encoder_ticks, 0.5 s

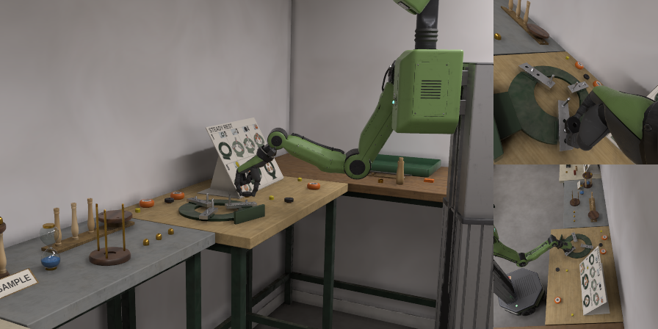R joints 21 5 92 -76 8, 597 -203 60, 0 0 -100, 99 -14 0, 16, tips 15 25 124, 15 68 125, 6 44 63, -10 43 56. Torso joints 816. Base. Camera 377 1797 537, 11 -98 -18, -99 -11 1
2287,2108,3089,1183,2139,16,15,25,124,15,68,125,6,44,63,-10,43,56,816,0,0,2048

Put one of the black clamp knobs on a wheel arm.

2285,2105,3079,1196,2138,1,16,39,121,17,54,121,6,45,63,-10,43,56,816,0,0,2048
